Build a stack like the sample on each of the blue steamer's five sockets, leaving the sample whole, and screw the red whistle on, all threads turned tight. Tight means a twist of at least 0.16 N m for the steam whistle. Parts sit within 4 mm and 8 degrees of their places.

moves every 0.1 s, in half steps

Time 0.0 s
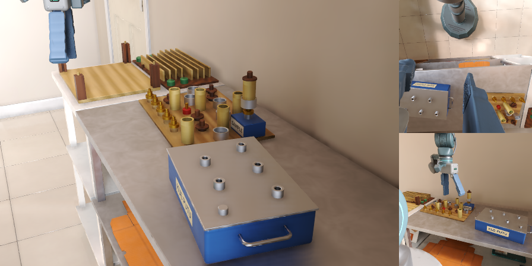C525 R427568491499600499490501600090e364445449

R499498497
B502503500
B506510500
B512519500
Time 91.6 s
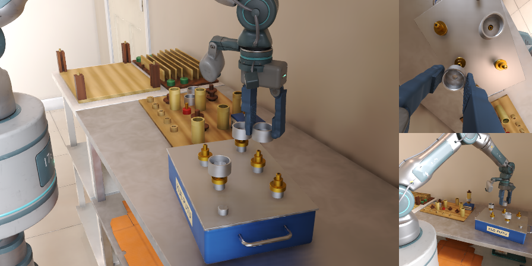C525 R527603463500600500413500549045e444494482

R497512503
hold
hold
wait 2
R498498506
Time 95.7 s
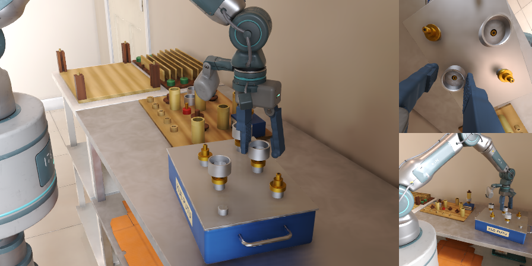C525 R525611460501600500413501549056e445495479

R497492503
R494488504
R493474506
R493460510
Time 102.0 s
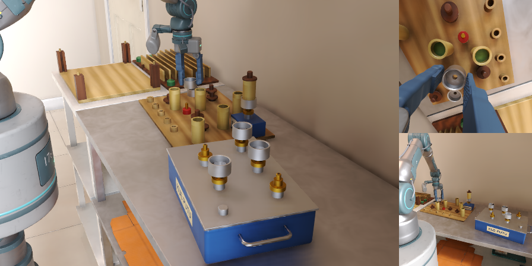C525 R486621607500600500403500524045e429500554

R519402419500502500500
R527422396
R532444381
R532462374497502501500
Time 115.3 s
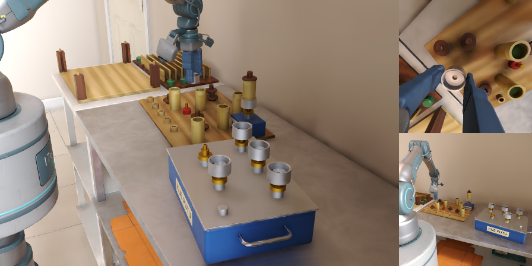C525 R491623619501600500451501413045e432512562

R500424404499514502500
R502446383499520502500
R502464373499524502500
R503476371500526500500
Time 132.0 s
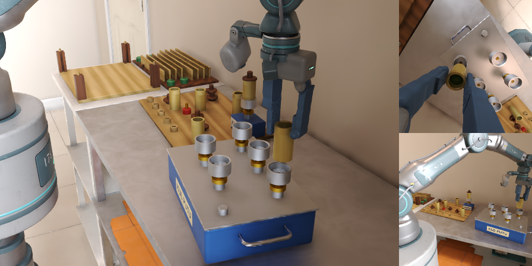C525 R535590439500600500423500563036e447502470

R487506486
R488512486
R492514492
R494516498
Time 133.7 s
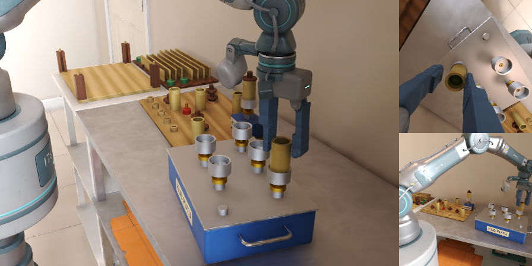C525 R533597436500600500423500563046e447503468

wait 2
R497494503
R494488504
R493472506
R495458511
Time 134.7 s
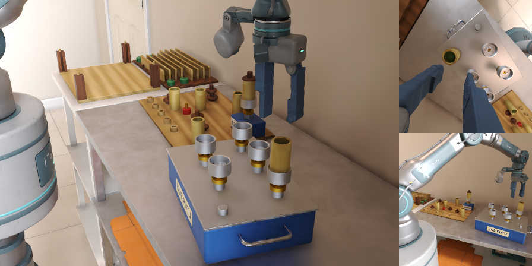C525 R532584450500600500423501563046e443494477

R494494637
R494496637502502501500
R492496636502504501500
R491498638
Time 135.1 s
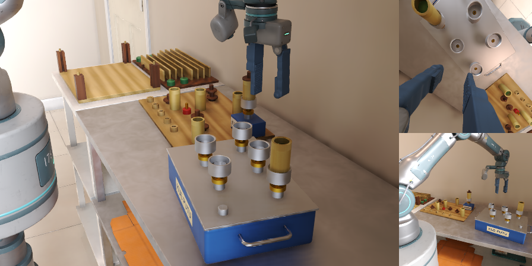C525 R531584476500600499424501565046e440488490

R493498638
R493498638502502501500
R494496637
R492496636503502499500
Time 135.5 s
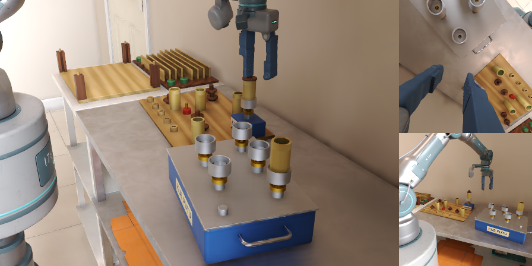C525 R530584509500600499425501566046e439487504

R492496636503502499500
R494498637
R494500635502502501500
R494502635
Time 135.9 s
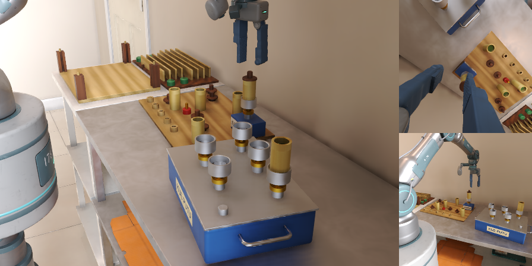C525 R528584539500600499426501568046e440490517

R493508634503502499500
R493520632503502499500
R494536626502502501500
R495554618502502501500
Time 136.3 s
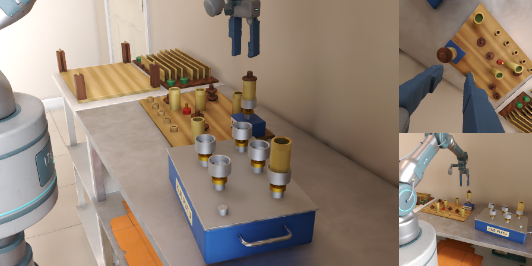C525 R527589568500600499428500569046e443499532

R495578602503502499500
R496596581
R497602553
R497596527
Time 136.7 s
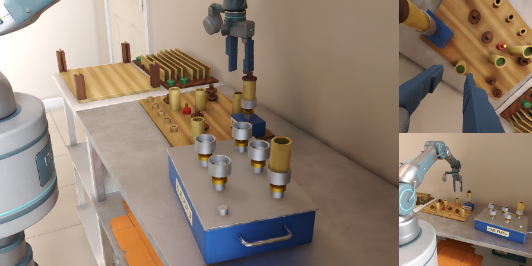C525 R527608587500600499428500570046e447514543

R498572510
R500544500
R499518497
hold
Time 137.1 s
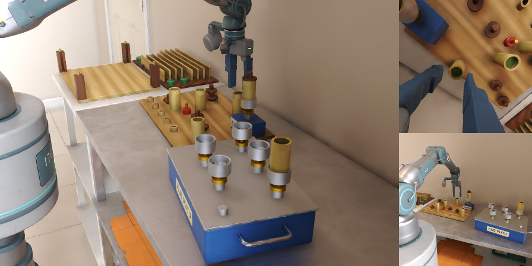C525 R527620589500600500428500570046e449519545

hold
hold
hold
R500498496
R499498493
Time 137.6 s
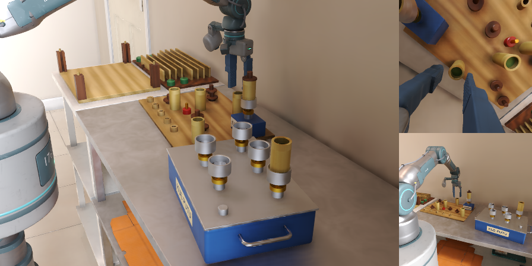C525 R527620588500600500428500570046e449519545

R499496493
hold
hold
hold
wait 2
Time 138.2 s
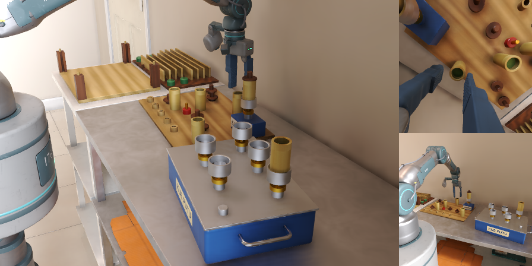C525 R527620588500600500428500570046e449519544

R496508498
R494520498
R494532498
R497534497
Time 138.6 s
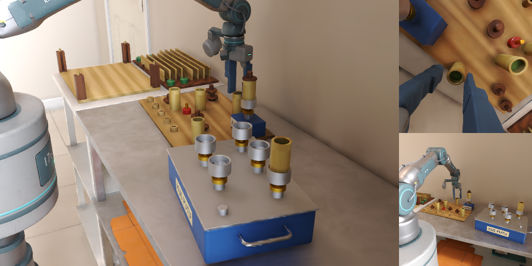C525 R526626588500600500428500570046e450521545

R500526496
R502512494
hold
hold
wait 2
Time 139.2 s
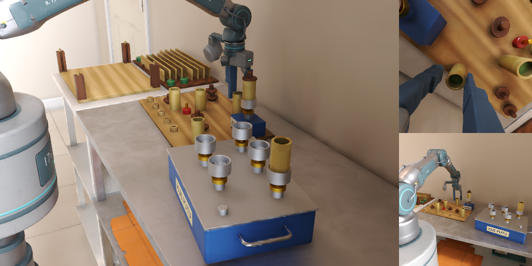C525 R527629587500600500428500570046e451523545

R499496497500500500460
R499496497500500500460
R497498497500500500460
R496498498
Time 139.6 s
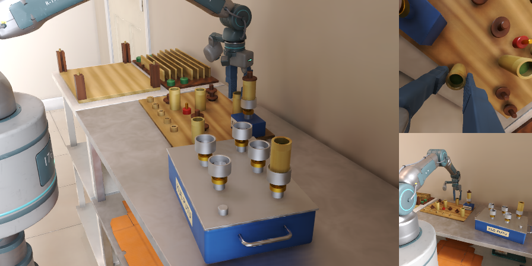C525 R527629587500600500428500570036e451523545

R496498498500500500490
R498498499500500500490
R499494497500500500490
R497478497
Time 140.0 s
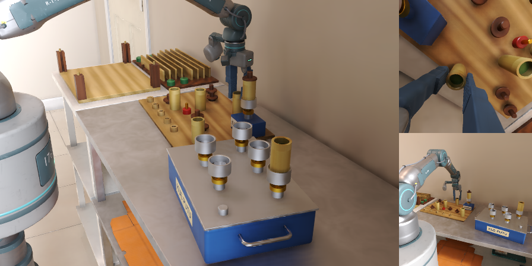C525 R527628587500600500428500570036e451524545

R497454497
R496418498
R496388494
R492374477
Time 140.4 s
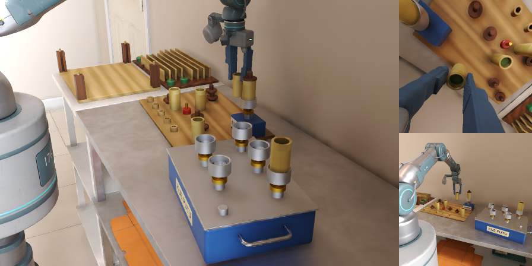C525 R527609587501600500428500570036e448515543

R486378452
R478394425
R473414401
R469436384
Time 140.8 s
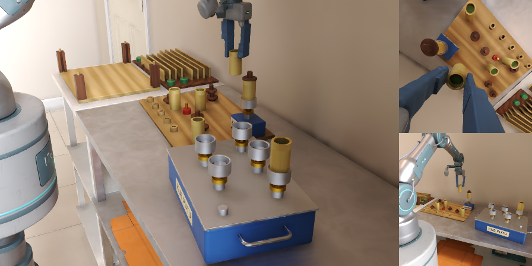C525 R522589569501600501428500570036e440496533

R467452375
R466468370
R465476369
R464482367
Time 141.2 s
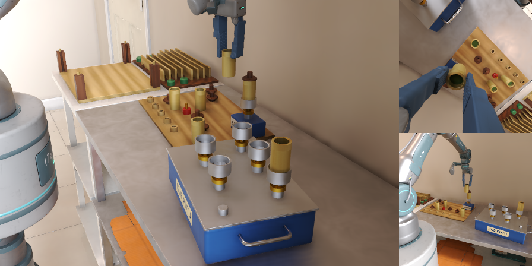C525 R515582542500600501428500569036e431482519

R464484367
R464484367
R465484368
R465484368
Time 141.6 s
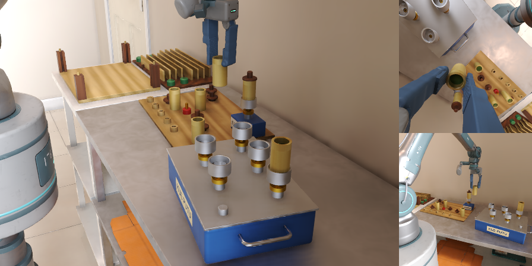C525 R508579514500600501428499569036e422473506

R465486368
R468484367
R471484366
R474484367
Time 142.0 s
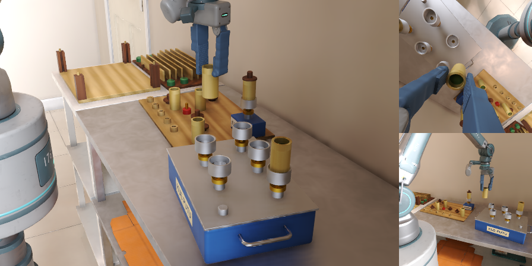C525 R501576485500600501428499569036e416470495

R481484366
R494482367
R509486373
R527500392
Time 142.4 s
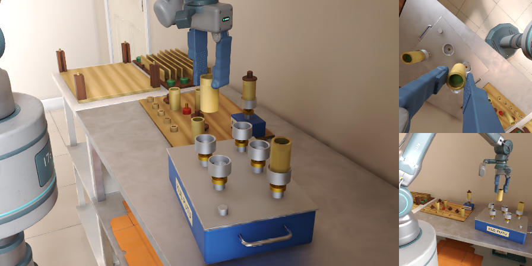C525 R501573458500600502428499570036e416471484

R536522415
R531554444496500498500
R519574467
R506566485
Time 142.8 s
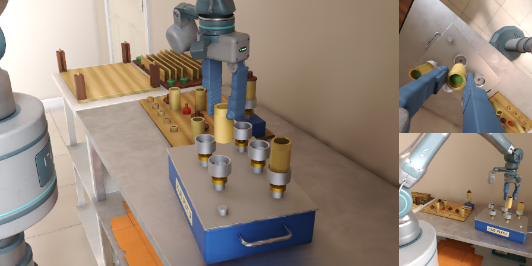C525 R507585446500600501428499570036e426478477

R502544496
R497520501
hold
hold
hold
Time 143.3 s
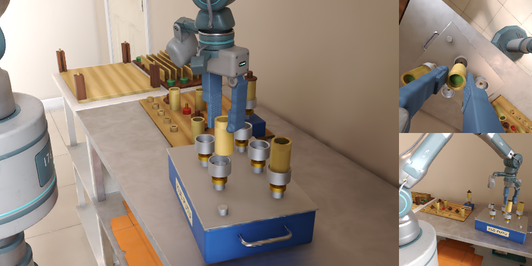C525 R507589446500600500428500570036e428480476

hold
hold
R498496504
R499498506
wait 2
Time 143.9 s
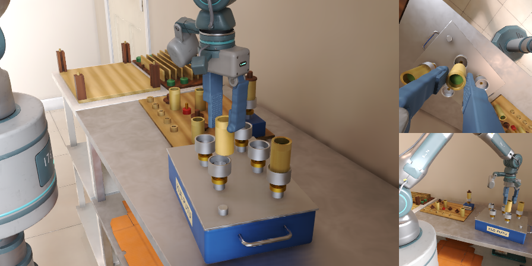C525 R508590447500600500428500570036e428480476

hold
hold
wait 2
R490500493
R482504486
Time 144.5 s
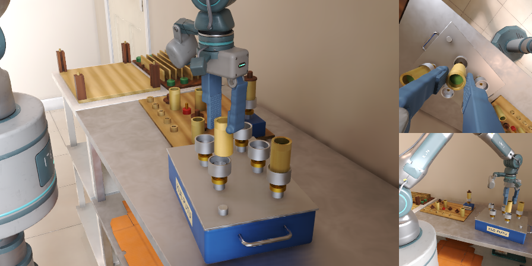C525 R507590446500600500428500569036e428480476

R484510487
R490514493
R496516498
R497516501
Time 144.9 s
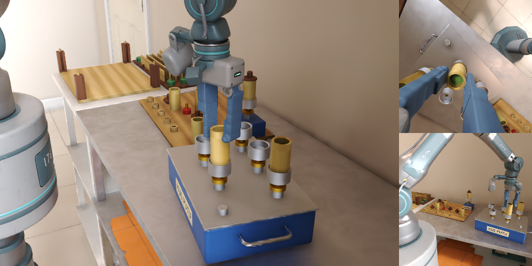C525 R505593444500600500428500570036e428481474

R497514501
R497510501
R497506503
R497500503
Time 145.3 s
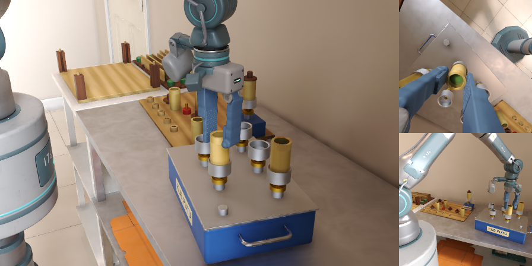C525 R505596444500600500428500570036e429481474

hold
hold
R497500501502500501511
hold
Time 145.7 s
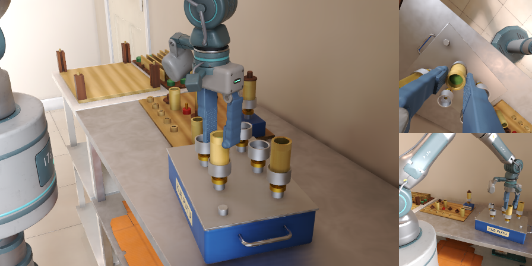C525 R505596444500600501428499570044e429482474

hold
hold
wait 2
R496494505
R495488507
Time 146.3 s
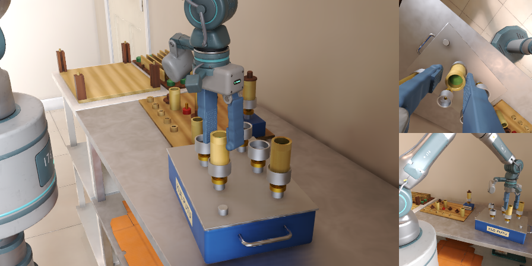C525 R505596444500600501428499570047e429482474

R496476505
R497464507
R494454528
R491456553
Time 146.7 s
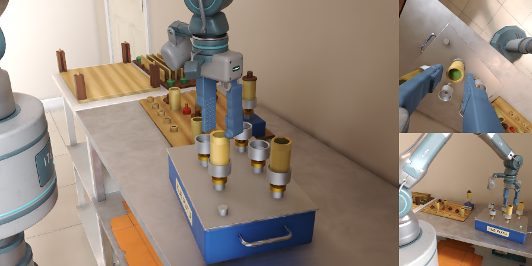C525 R504590446500600501428499570047e426479476

R487482586
R486510609
R485526620
R485530622500500500500
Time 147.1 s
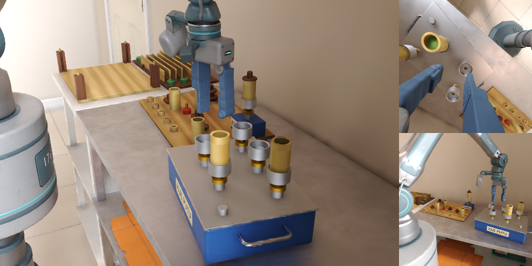C525 R502590468500600500428500570047e423474486

R484530624
R484532624
R484534624
R484534624
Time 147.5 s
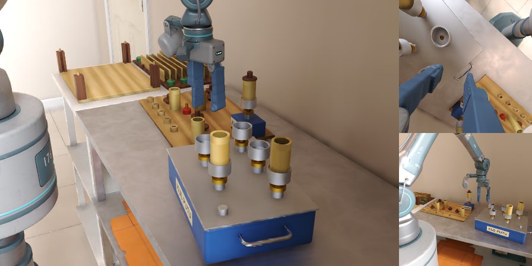C525 R499598494500600499428501570047e423474497

R485532622
R485532622
R485536622
R485540616
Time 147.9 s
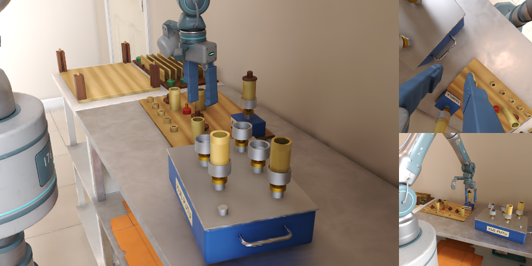C525 R496606521500600499428501570047e426476509

R488552593
R492560564
R497552533
R499534513
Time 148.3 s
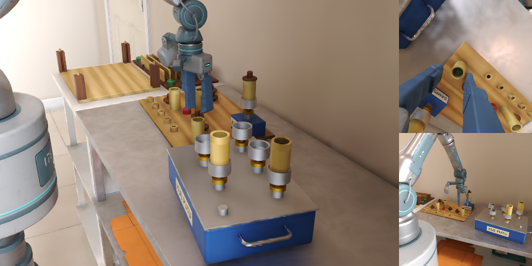C525 R494618536500600499428501570047e432482518

R497516501
hold
R499498497
hold
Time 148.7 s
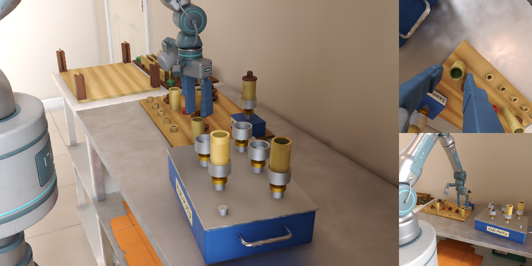C525 R494620536500600500428500569047e433483518

hold
hold
R499498497
hold
R497498497
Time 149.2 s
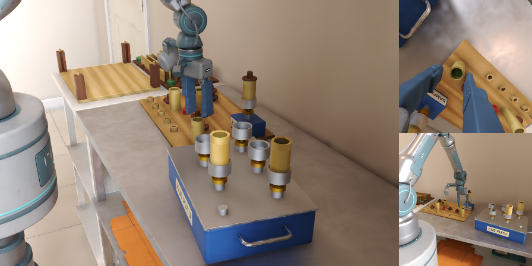C525 R494620536500600500428500570047e433483518

hold
R499496497
hold
hold
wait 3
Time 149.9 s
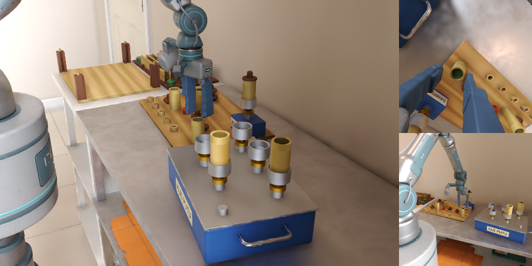C525 R494620536500600500428500570047e433483518

R497508501
R496520500
R496532500
R498534499
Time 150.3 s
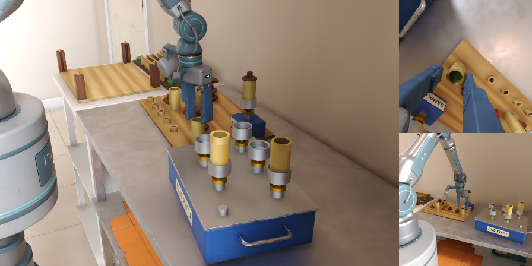C525 R494624536500600500428500570047e435486519

R501526498
R500512496
R500502496
hold
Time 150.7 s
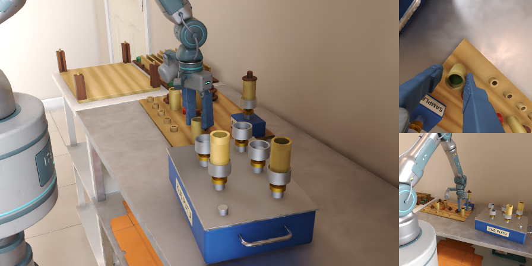C525 R494628536500600500428500570047e437488519

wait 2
R498498499500500500460
R498498499500500500460
R498498499500500500460
R498498499500500500490
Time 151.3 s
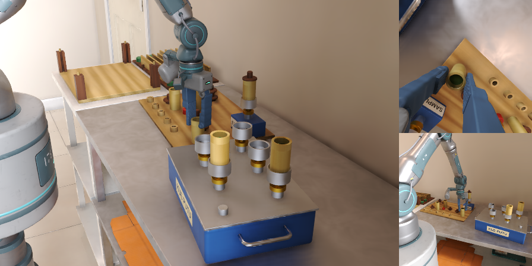C525 R494628536500600500428500570036e438488519

R498488499500500500490
R498470499500500500490
R497438497
R499404493
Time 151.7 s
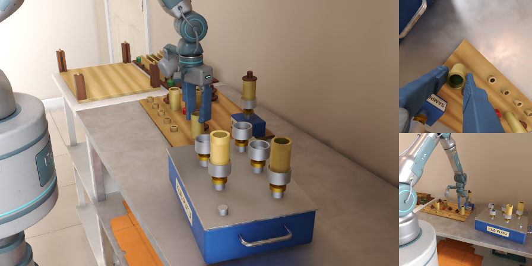C525 R494622536500600500428500570036e434484518

R499382478
R502378455
R504384434
R507392418
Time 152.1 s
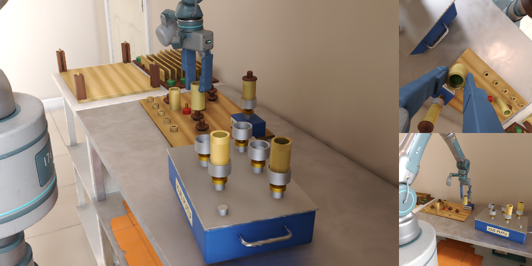C525 R495597527500600500428500570036e421473511

R510402406
R509410397
R510416391
R510422387
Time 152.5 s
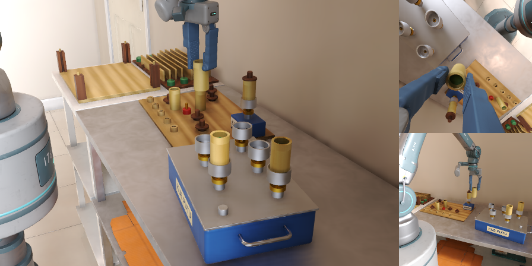C525 R497577506500600501428500570036e413468501

R509436382
R511456378
R512490386
R509534404
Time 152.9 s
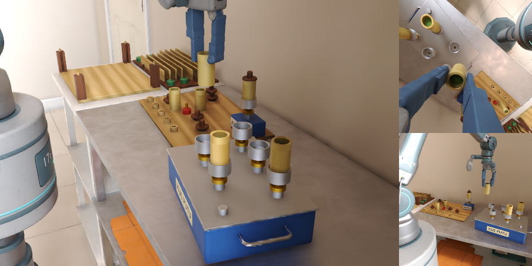C525 R500568481500600501428499570036e412468493

R506570431
R503588458
R500582480
R499560493
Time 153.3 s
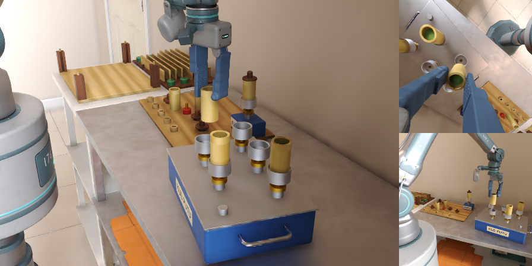C525 R501585471499600501428499570036e420472488

R498532499
R497512501
hold
hold
